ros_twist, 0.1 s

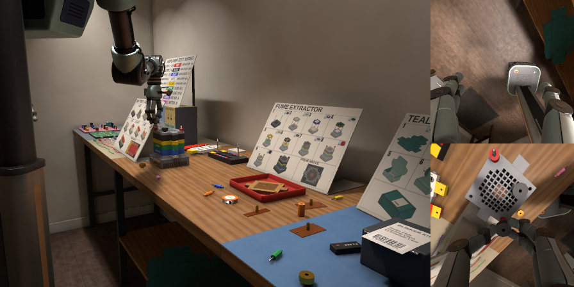R 585 -168 194, 0 0 -100, -99 17 0, 16, tips 0 -17 146, 12 17 147, -12 17 147. L 367 309 221, 0 0 -100, 0 -100 0, 126, tips 0 75 145, 12 -74 147, -12 -74 147. Base. Camera -796 -615 350, 97 13 -18, 14 -99 0

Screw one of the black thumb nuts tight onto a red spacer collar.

right_twist: {linear: {x: 0.000, y: 0.000, z: 0.000}, angular: {x: 0.00, y: 0.00, z: 0.00}}
right_gripper: {position: 0.001}
right_thumb: {thumb_x: 0.000, thumb_y: 0.000, thumb_z: 0.000}
right_index: {index_x: 0.000, index_y: 0.000, index_z: 0.000}
right_middle: {middle_x: 0.000, middle_y: 0.000, middle_z: 0.000}
left_twist: {linear: {x: 0.002, y: -0.003, z: 0.000}, angular: {x: 0.00, y: 0.00, z: 0.00}}
left_gripper: {position: 0.126}
left_thumb: {thumb_x: 0.000, thumb_y: 0.000, thumb_z: 0.000}
left_index: {index_x: 0.000, index_y: 0.000, index_z: 0.000}
left_middle: {middle_x: 0.000, middle_y: 0.000, middle_z: 0.000}
cmd_vel: {linear: {x: 0.000, y: 0.000}, angular: {z: 0.00}}
